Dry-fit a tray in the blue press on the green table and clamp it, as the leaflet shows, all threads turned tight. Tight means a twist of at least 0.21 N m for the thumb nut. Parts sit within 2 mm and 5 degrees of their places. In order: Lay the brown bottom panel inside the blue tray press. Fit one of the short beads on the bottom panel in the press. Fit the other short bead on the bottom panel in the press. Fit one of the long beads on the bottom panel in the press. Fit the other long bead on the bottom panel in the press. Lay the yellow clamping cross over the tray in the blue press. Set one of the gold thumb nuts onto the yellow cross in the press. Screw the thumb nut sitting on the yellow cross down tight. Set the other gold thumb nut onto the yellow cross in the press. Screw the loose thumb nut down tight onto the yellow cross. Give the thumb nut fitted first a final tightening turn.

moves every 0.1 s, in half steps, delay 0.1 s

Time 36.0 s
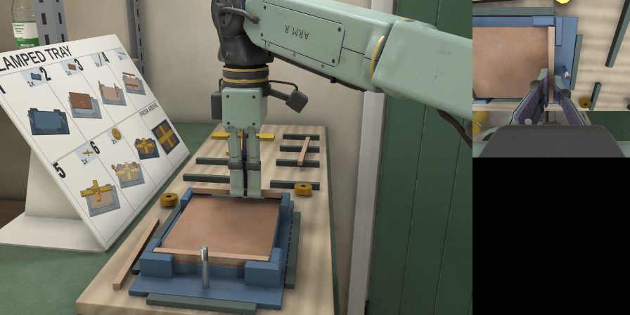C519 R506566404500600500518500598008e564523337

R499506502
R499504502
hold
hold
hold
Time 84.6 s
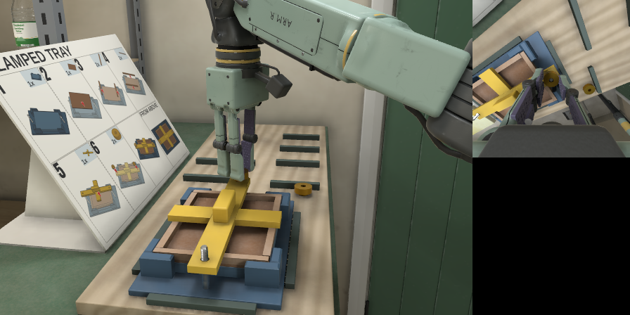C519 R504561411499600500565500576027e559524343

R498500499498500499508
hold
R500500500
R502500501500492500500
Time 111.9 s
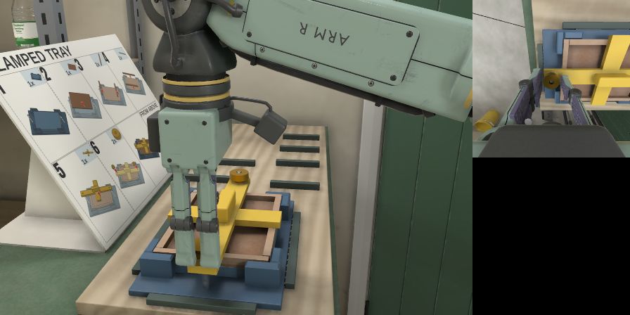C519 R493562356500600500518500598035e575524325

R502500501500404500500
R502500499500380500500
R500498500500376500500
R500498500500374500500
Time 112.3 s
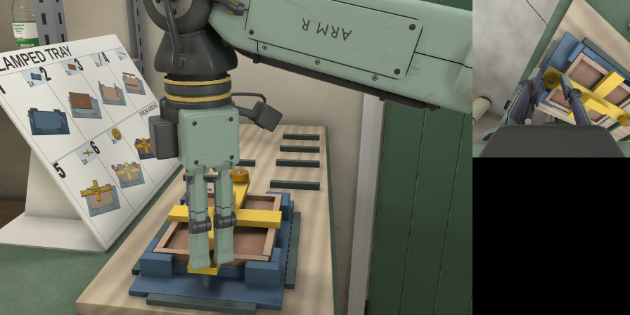C519 R494561356500600500453500588035e576522325

R500500500500374500500
R500500500502376501500
R498500499502374501500
R500500500500372500500
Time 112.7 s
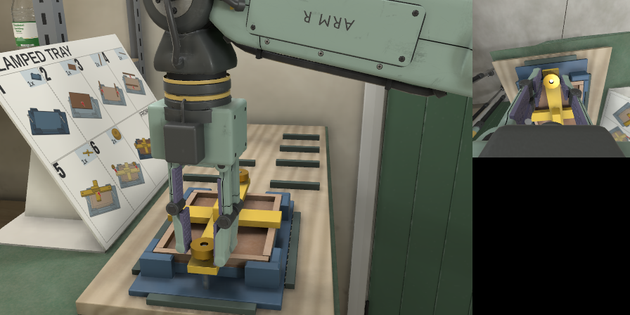C519 R494562356500600500402500518035e577518326

R500500500500376500500
R500500500500372500500
R500500500500374500500
R500500500500376500500
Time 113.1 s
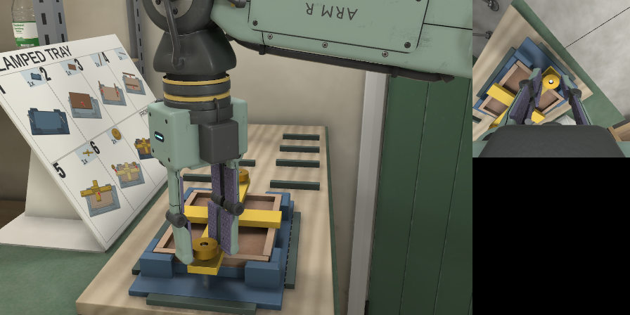C519 R493561356500600500424500435035e578514327

R500500500500376500500
R500498500502376501500e502494501
R501500498500374500500
R501500498500372500500e502498501
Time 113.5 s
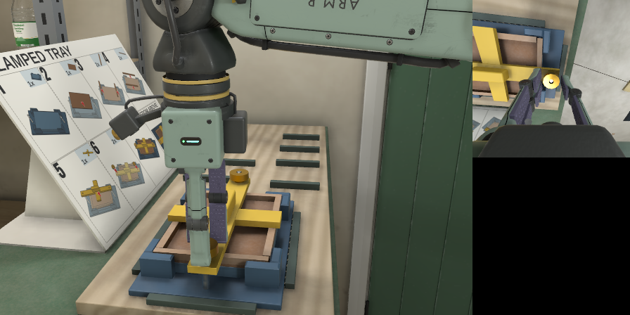C519 R493561356500600500503500400035e579511328

R500500500500374500500e500502500
R501500502500376500500
R500500500500374500500e499504498
R500498500500374500500
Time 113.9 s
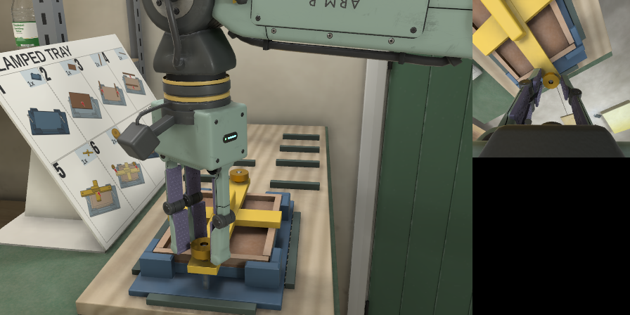C519 R494561356500600500580500440035e579510328

R500502500500374500500e500502500
R500500500500374500500e499506498
R499500502500374500500
R500500500500376500500
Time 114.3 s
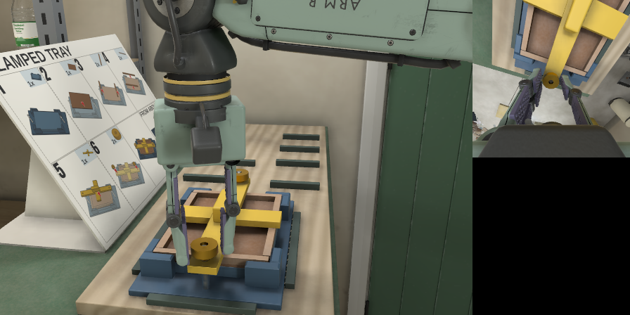C519 R494561356500600500597500525035e579511328

R500500500500380500487
R501500498500424500500
hold
R500500500500496500500
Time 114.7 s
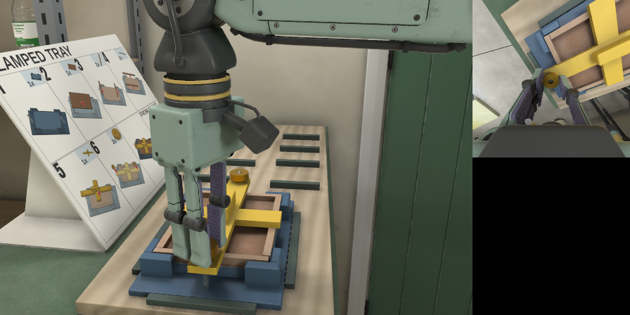C519 R494561356500600500560500580028e580507329

hold
R500500500500500500493
R500500500500508500504
R500500500500550500500
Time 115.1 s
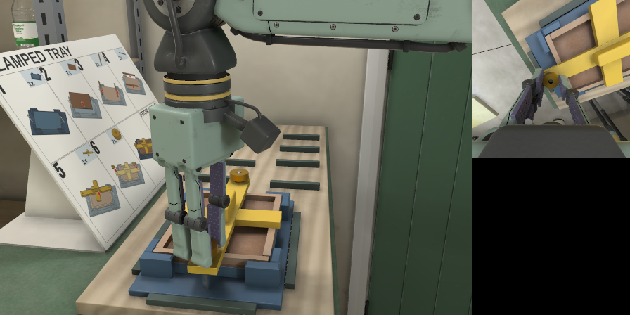C519 R494561356500600500560500580028e580507329

R501500498500596500500
R498500499500620500500
R498500499500626500500
R500500500500628500500
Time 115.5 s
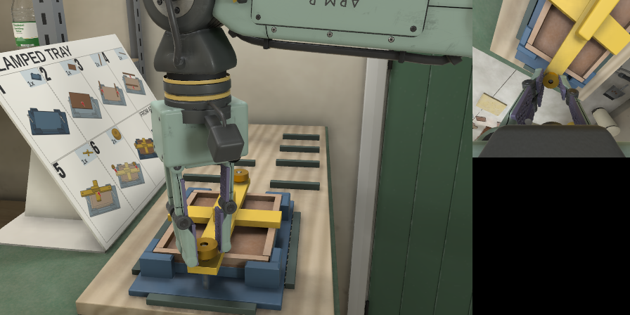C519 R494561356500600500599500516028e579511328

R500500500500628500500e492532491
R500500500502628501500
R500500500502624501500
R500500500500626500500
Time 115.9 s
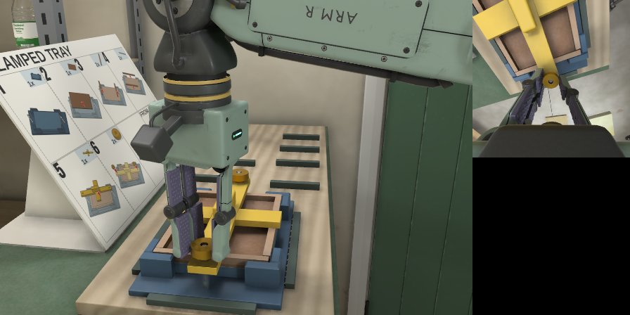C519 R494561356500600500574500432028e577517326

R500500500500626500500
R500500500500626500500
R500500500500626500500
R502500501500628500500
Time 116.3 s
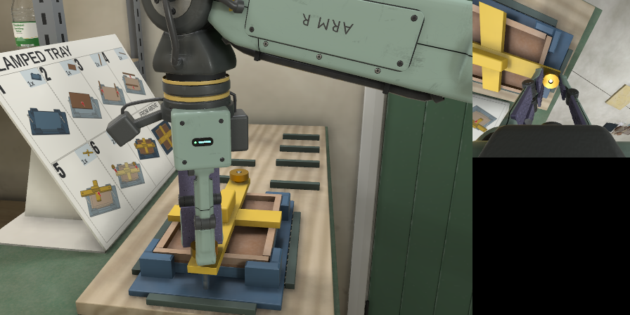C519 R493562356500600500504500400028e577520326

R502500501500626500500
R502500501500626500500e502494501
R502500501500628500500
R502500501500624500500
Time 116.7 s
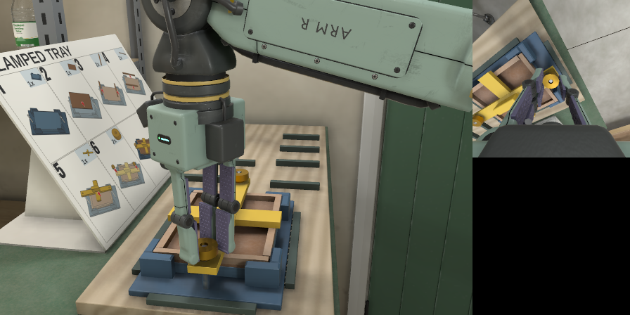C519 R493562356500600500424500435028e576521325

R502500501500624500500
R502500501500626500500e504488501
R502500499500626500500
R502500499498628499500
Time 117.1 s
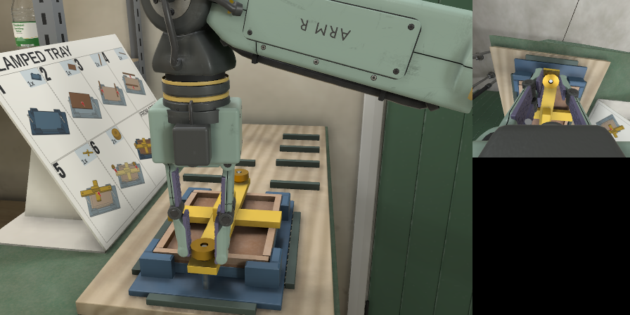C519 R493562356500600500402500518028e576522325

R502500499498626499500
R501500498500624500500e502494501
R501500498500624500500e504488501
R501500498500626500500
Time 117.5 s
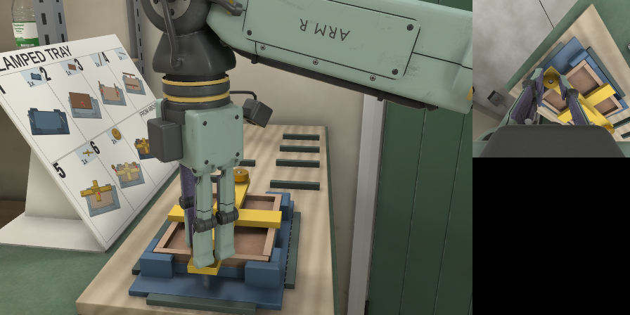C519 R493562356500600500452500588028e576522325

R501500498500620500500
R501500498500576500500
R501500498499528502500
hold
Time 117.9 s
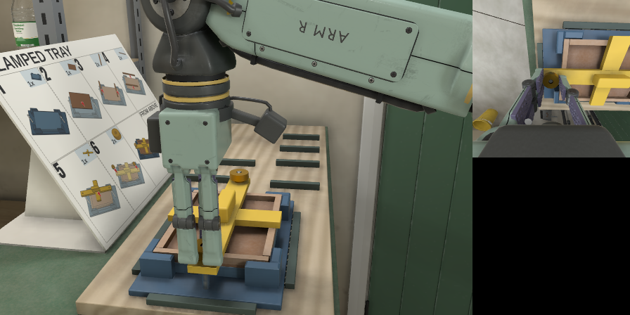C519 R494562356500600500518500598028e575523325

R501500498500500500500
hold
hold
R501500498500498500510
R501500498500498500507
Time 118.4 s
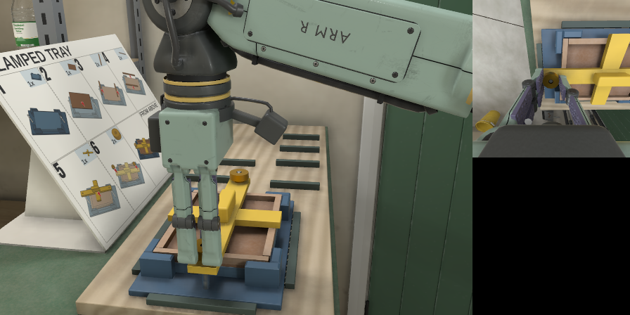C519 R494562356500600500519500598028e576523325

hold
hold
R498500501500492500500
R498500501500450500500
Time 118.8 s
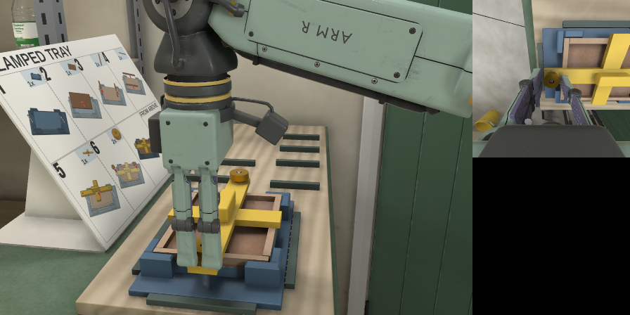C519 R494562356500600500518500598035e576523325

R499500502500404500500
R500500500500380500500
R501500498500376500500
R500500500500374500500
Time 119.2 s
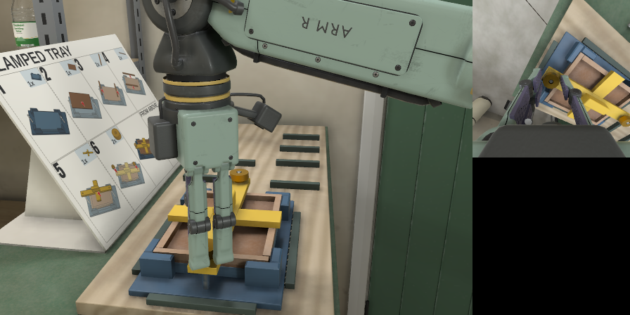C519 R493562356500600500443500582035e576520325

R500500500500376500500
R500500500500376500500
R500500500500374500500
R500500500500372500500e508472507
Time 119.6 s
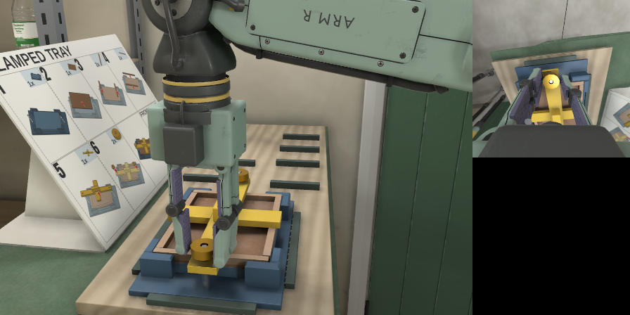C519 R493562356500600500402500519035e577517326

R500500500502374501500
R501498498500374500500
R501500498500374500500
R500500500500376500500e502496501
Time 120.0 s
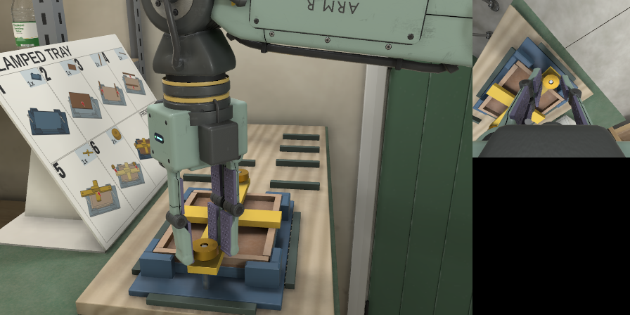C519 R494562356500600500432500427035e579511328

R500500500500376500500
R500500500500374500500e501502498
R500498500500372500500e501504498
R500500500500374500500
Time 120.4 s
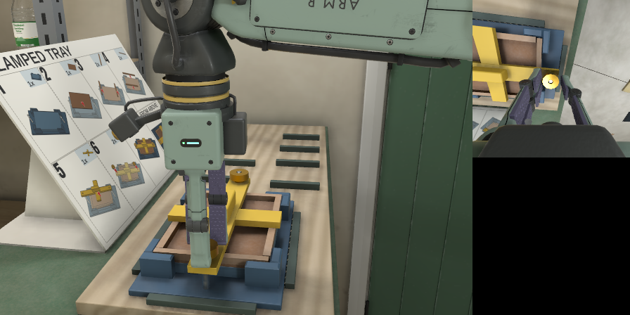C519 R494562356500600500504500400035e579510328

R500500500500376500500e501504498
R500500500500374500500
R502502501500374500500e501500498
R500500500500372500500e499506498
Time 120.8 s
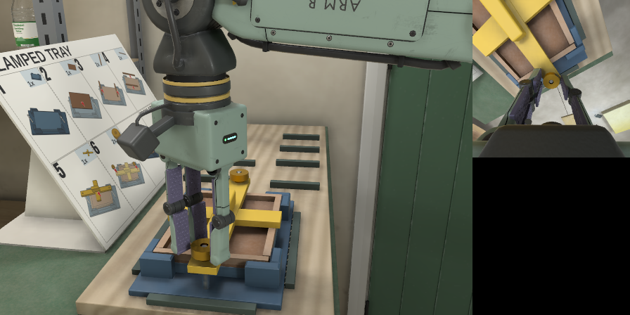C519 R494562356500600500587500450035e579510328

R499500502500376500500
R500500500500376500500e499496502
R500498500500374500500e500500500
R500500500500374500500
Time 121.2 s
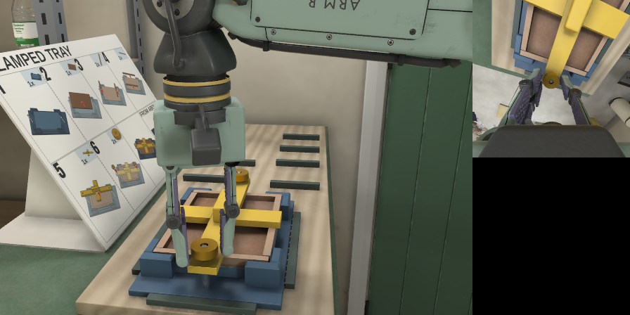C519 R494562356500600500594500535035e579511328

R501502498500380500487
R500500500500424500500
R500498500500470500500
hold
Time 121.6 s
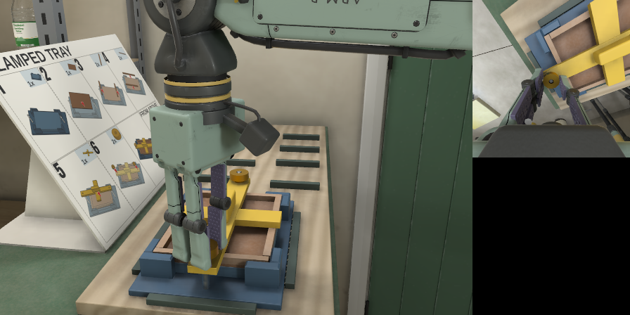C519 R494562356500600500560500580029e580508329

hold
R500500500500500500492
R500500500500508500500
R500500500500550500500
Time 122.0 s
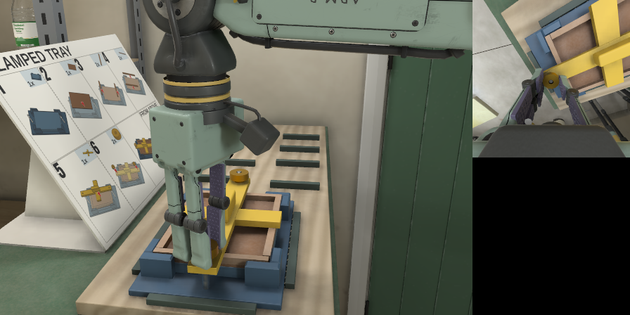C519 R494562356500600500560500580028e579508329

R501500498500596500504
R501500498500620500500
R501500498500626500500
R500500500500626500500
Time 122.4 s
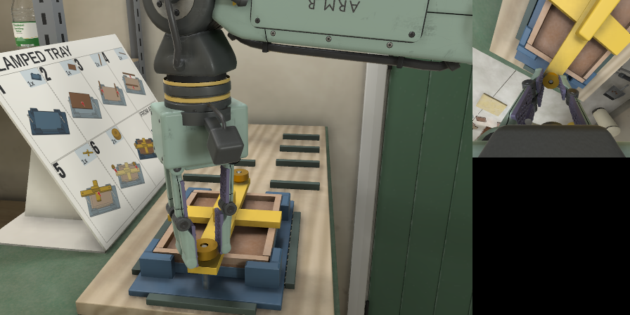C519 R494562356500600500599500515028e579512327

R500500500500626500500
R500500500500628500500
R500500500500626500500e493526494
R500500500500624500500
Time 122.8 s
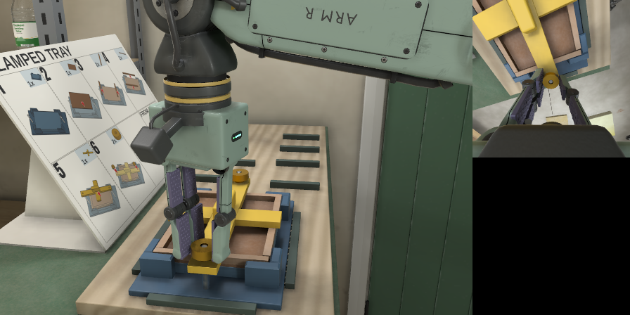C519 R494562356500600500581500441028e578516326

R500500500500628500500
R500500500500626500500
R500500500500628500500
R500500500500628500500
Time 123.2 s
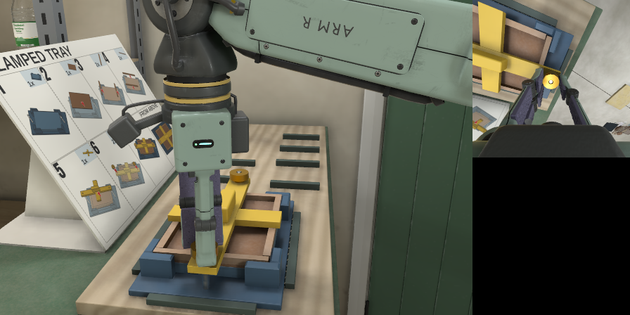C519 R494562356500600500504500400028e577520325

R500500500500626500500e498500501
R500500500500626500500
R500500500500626500500
R500500500500628500500
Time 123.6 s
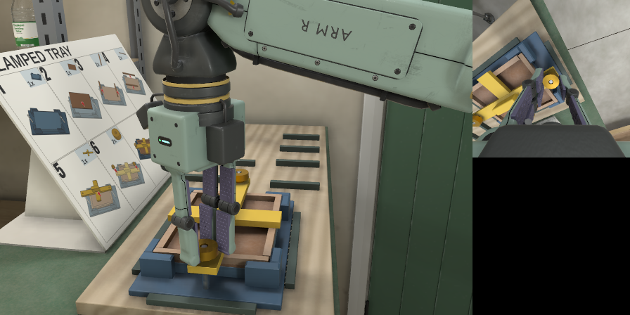C519 R493562356500600500425500434028e576522325

R500500500500626500500e504490501
R500500500500628500500
R500500500500628500500e502494501
R502500501500624500500
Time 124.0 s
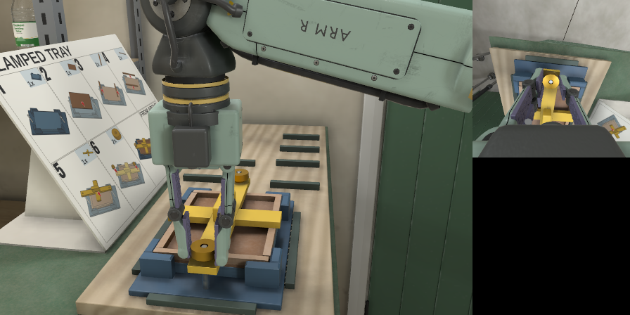C519 R493562356500600500402500518028e576522325

R502500501500628500500e502496501
R500500500500626500500e504492501
R501500498500628500500
R501500498500624500500
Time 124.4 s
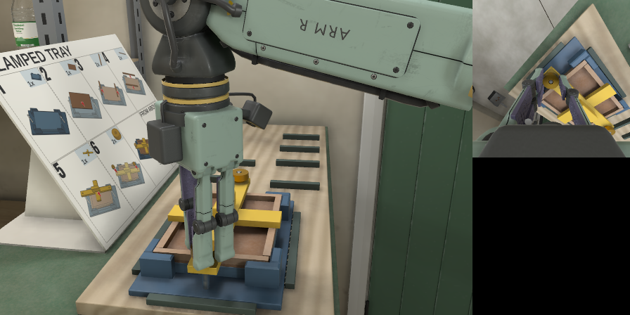C519 R493562356500600500452500588028e576521326

R501500498500618500500
R501500498500576500500
R501500498500532500500
hold
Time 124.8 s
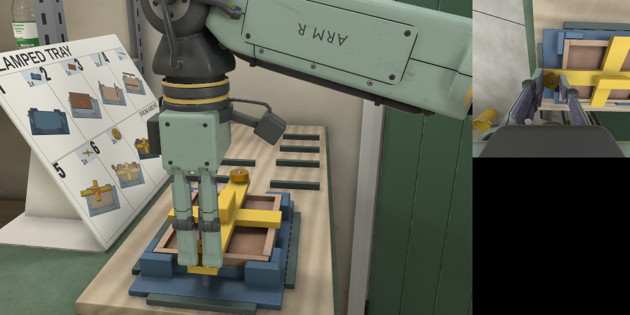C519 R494562356500600500518500598028e575523325

hold
R501500498500498500510
R501500498500498500507
hold
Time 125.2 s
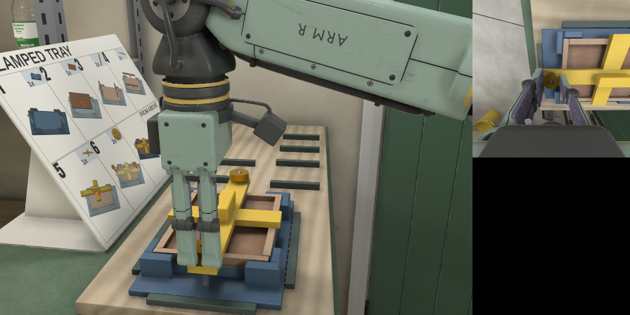C519 R494562356500600500518500598034e575523325

hold
R499500502500492500500
R499500502500450500500
R500500500500406500500
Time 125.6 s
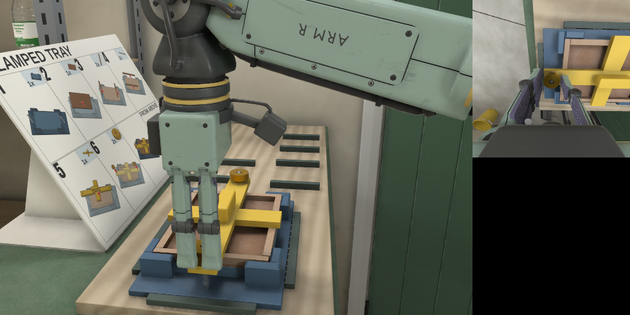C519 R494562356500600500513500599035e575523325

R500498500500380500500
R500498500500376500500
R500500500500376500500
R500500500500374500500
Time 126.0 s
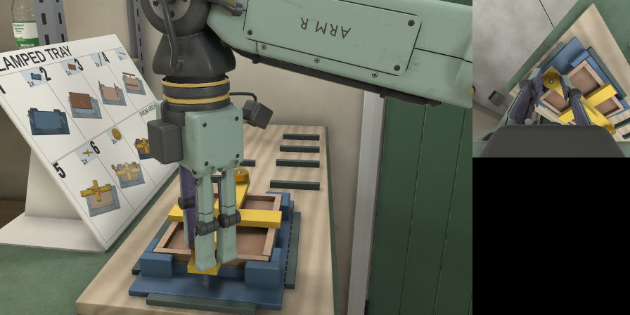C519 R494562356501600500435500576035e576521326

R500500500500374500500
R500500500500374500500
R500500500500376500500
R500500500500372500500
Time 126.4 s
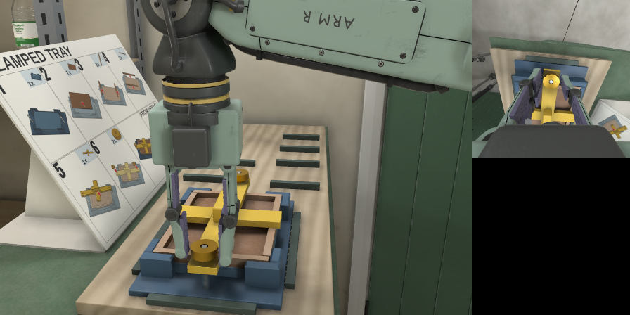C519 R494562356500600500401500486035e577516326

R500500500500374500500
R500500500500376500500e508470509
R501500498500374500500e505480506
R501498498500372500500e502496501
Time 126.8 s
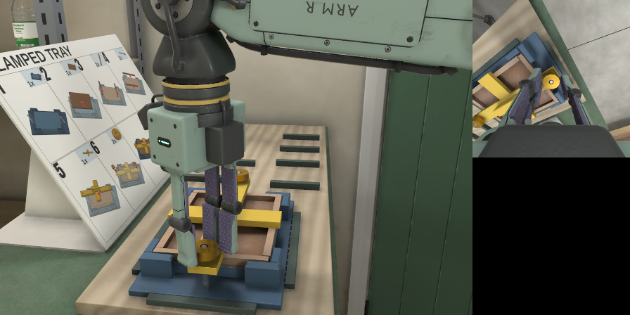C519 R494562356500600500449500414035e579511328

R500500500500372500500
R500500500500376500500e500498500
R500498500500374500500e498502499
R500500500500374500500
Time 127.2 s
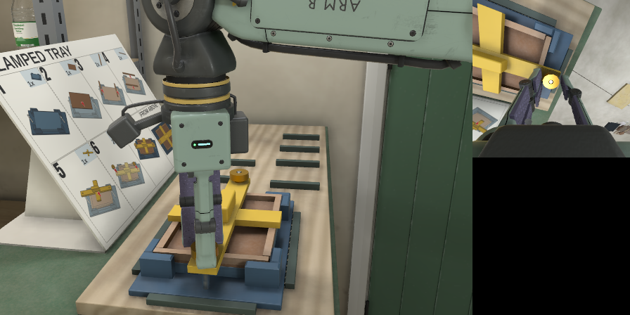C519 R494562356500600500526500403035e579511328

R500500500500374500500e500502500
R500500500500376500500
R500502500500376500500e498502499
R500500500500374500500e499504498
